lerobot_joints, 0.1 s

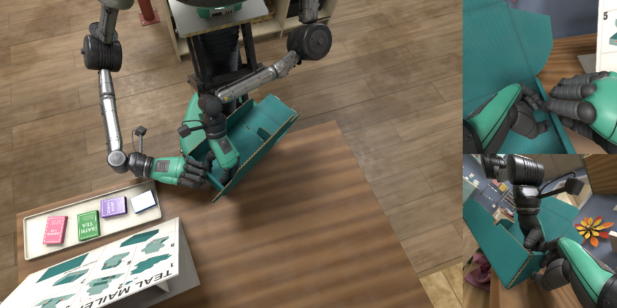R joints 3 32 -1 85 113 -66 -91, 451 -208 848, 29 61 -74, 32 66 68, 23, tips 15 29 124, 23 76 126, 4 59 124, -12 65 122, -27 67 109. L joints 49 -1 -82 80 2 -79 117, 462 -166 824, 18 -37 -91, -89 -45 0, 30, tips 15 -25 125, 21 -70 125, 4 -69 126, -12 -66 121, -27 -72 109. Torso joints 305. Base. Camera 700 -198 1598, -35 12 -93, 32 95 1
{"right_j1.pos": 2.8, "right_j2.pos": 31.8, "right_j3.pos": -0.7, "right_j4.pos": 84.8, "right_j5.pos": 113.0, "right_j6.pos": -66.2, "right_j7.pos": -91.5, "right_grip.pos": 24, "right_thumb_x.pos": 15.0, "right_thumb_y.pos": 29.3, "right_thumb_z.pos": 124.5, "right_index_x.pos": 22.9, "right_index_y.pos": 75.9, "right_index_z.pos": 126.0, "right_middle_x.pos": 4.1, "right_middle_y.pos": 59.1, "right_middle_z.pos": 124.3, "right_ring_x.pos": -12.4, "right_ring_y.pos": 65.3, "right_ring_z.pos": 121.6, "right_little_x.pos": -27.1, "right_little_y.pos": 67.4, "right_little_z.pos": 109.3, "left_j1.pos": 49.0, "left_j2.pos": -0.9, "left_j3.pos": -82.4, "left_j4.pos": 79.5, "left_j5.pos": 2.1, "left_j6.pos": -79.3, "left_j7.pos": 117.3, "left_grip.pos": 31, "left_thumb_x.pos": 14.8, "left_thumb_y.pos": -24.6, "left_thumb_z.pos": 124.6, "left_index_x.pos": 21.0, "left_index_y.pos": -69.7, "left_index_z.pos": 125.4, "left_middle_x.pos": 3.5, "left_middle_y.pos": -69.2, "left_middle_z.pos": 125.7, "left_ring_x.pos": -12.3, "left_ring_y.pos": -66.3, "left_ring_z.pos": 120.7, "left_little_x.pos": -27.2, "left_little_y.pos": -71.8, "left_little_z.pos": 109.3, "t1.pos": 305.3, "forward.pos": 0.0, "left.pos": 0.0, "turn_left.pos": 0.0}

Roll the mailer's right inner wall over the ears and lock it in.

{"right_j1.pos": -0.8, "right_j2.pos": 30.4, "right_j3.pos": -1.4, "right_j4.pos": 89.8, "right_j5.pos": 110.3, "right_j6.pos": -60.9, "right_j7.pos": -89.5, "right_grip.pos": 23, "right_thumb_x.pos": 14.5, "right_thumb_y.pos": 28.8, "right_thumb_z.pos": 124.6, "right_index_x.pos": 20.2, "right_index_y.pos": 38.0, "right_index_z.pos": 114.8, "right_middle_x.pos": 17.1, "right_middle_y.pos": 94.9, "right_middle_z.pos": 128.2, "right_ring_x.pos": -12.4, "right_ring_y.pos": 65.1, "right_ring_z.pos": 121.5, "right_little_x.pos": -27.1, "right_little_y.pos": 67.2, "right_little_z.pos": 109.3, "left_j1.pos": 49.0, "left_j2.pos": 3.1, "left_j3.pos": -82.6, "left_j4.pos": 82.9, "left_j5.pos": 3.6, "left_j6.pos": -74.6, "left_j7.pos": 114.3, "left_grip.pos": 31, "left_thumb_x.pos": 15.0, "left_thumb_y.pos": -24.7, "left_thumb_z.pos": 124.6, "left_index_x.pos": 24.5, "left_index_y.pos": -70.0, "left_index_z.pos": 125.7, "left_middle_x.pos": 3.5, "left_middle_y.pos": -69.2, "left_middle_z.pos": 125.7, "left_ring_x.pos": -15.3, "left_ring_y.pos": -75.8, "left_ring_z.pos": 123.7, "left_little_x.pos": -27.2, "left_little_y.pos": -71.7, "left_little_z.pos": 109.3, "t1.pos": 304.7, "forward.pos": 0.1, "left.pos": -0.2, "turn_left.pos": 0.0}
